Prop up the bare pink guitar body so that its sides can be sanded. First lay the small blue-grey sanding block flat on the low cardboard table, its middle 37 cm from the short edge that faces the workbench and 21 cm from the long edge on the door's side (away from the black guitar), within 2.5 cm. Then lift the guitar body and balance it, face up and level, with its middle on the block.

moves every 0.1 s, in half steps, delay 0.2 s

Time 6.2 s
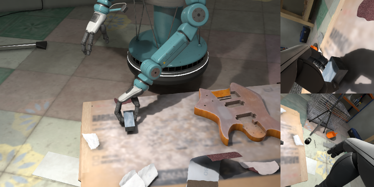C537 R451677566500600500438500422096t515488623i521606624m504606625e413600628 L486735521506591459599500514034t515477624i522429625m505428625e559652578

L603500506498486501500
L599502507500486500500
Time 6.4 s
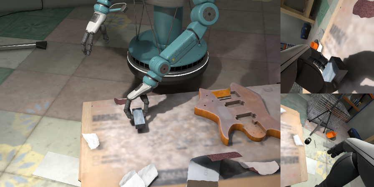C537 R451677566500600500438500422096t515488623i521606624m504606625e413600628 L497734522508591459598500520034t515477624i522429625m505428625e568652582

L593506507500486500500
L579512506499488498500t505463486i498525492
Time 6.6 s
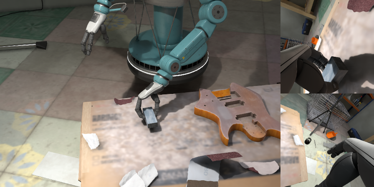C537 R451677566500600500438500422096t515488623i521606624m504606625e413600628 L508734523510591459597500525034t515477624i522429625m505428625e576651586

L555526503
L532536500500496500500
